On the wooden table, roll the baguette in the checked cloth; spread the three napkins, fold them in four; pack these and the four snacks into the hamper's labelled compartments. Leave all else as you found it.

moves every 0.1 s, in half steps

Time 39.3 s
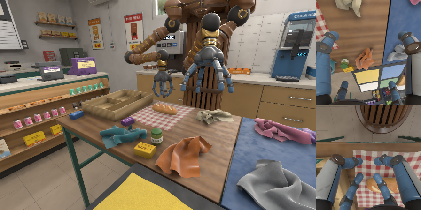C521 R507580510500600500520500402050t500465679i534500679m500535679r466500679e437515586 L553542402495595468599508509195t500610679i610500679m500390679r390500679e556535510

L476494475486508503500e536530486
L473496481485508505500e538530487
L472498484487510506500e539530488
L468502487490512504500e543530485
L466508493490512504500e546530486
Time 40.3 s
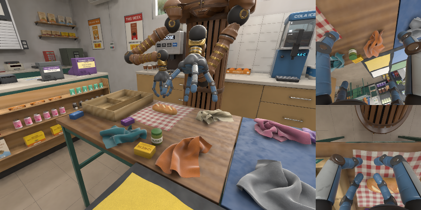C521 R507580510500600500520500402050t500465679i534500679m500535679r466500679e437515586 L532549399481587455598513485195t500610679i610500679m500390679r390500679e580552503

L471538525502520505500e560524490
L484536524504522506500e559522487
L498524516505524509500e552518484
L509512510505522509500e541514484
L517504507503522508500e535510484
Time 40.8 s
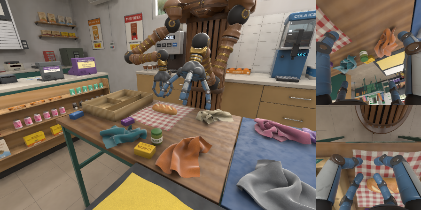C521 R507580510500600500520500402050t500465679i534500679m500535679r466500679e437515586 L529556404469588463592519467195t500610679i610500679m500390679r390500679e595557500

L519502507504522506500e532508485
L520502510504522506500e531506487
L522500511503522508500e532506489
L522500515505522509500e532508489
L520502519505522509500e533506492
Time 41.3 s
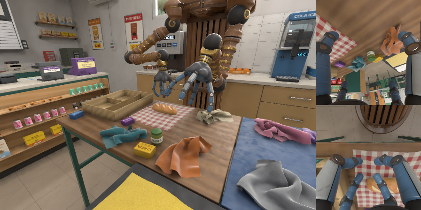C521 R507580510500600500520500402050t500465679i534500679m500535679r466500679e437515586 L534557408457587474582526449195t500610679i610500679m500390679r390500679e605560497

L522500522503522508500e532506496
L522500526505524509500e530506499
L521500528504524510500e530506501
L520498532504524510500e531506504
L518496535504522510500e529506503
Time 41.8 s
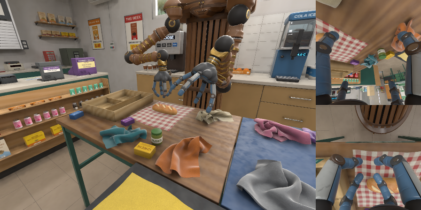C521 R507580510500600500520500402050t500465679i534500679m500535679r466500679e437515586 L538556416446583488566534433195t500610679i610500679m500390679r390500679e614562497

L512492535506520513500e523504503
L499486534509516514500e514500497
L482478529516508515500e502496486
L462472524521500513500e492494473
L448466518526496510500e483490461
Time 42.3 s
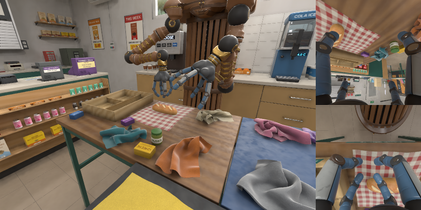C521 R507580510500600500520500402050t500465679i534500679m500535679r466500679e437515586 L534552425436577502556548432195t500610679i610500679m500390679r390500679e618562496

L445464514529492509500e482488454
R502500501 L448464516530490506500e484488453
L455466516529490503500e489486452
L462468515528492500500e494484450
L468474515529492499500e499486450
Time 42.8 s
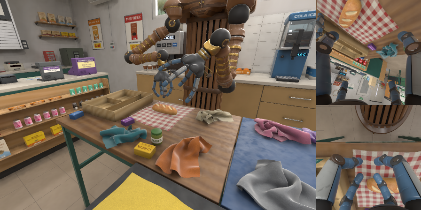C521 R507580510500600500520500402050t500465679i534500679m500535679r466500679e437515586 L519542430433572518560567456195t500610679i610500679m500390679r390500679e614558483

L475480514530490495500e502486451
L481486514529490492500e507484451
L486488514528490490500e510482452
L493494512529490488500e515482452
L500500511528488483500e519480452
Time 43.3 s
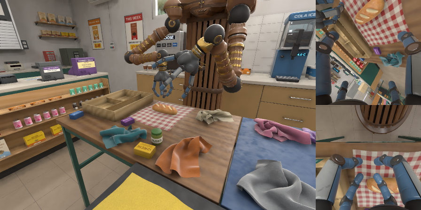C521 R507580510500600500520500402050t500465679i534500679m500535679r466500679e437515586 L514539434438572531571568482195t500610679i610500679m500390679r390500679e616554470

L505508504526486478500e520478450
L507510494519482475500e521474444
L507508483507482473500e520470439
L506500479493486474500e515464437
L504492478483490478500e514460439
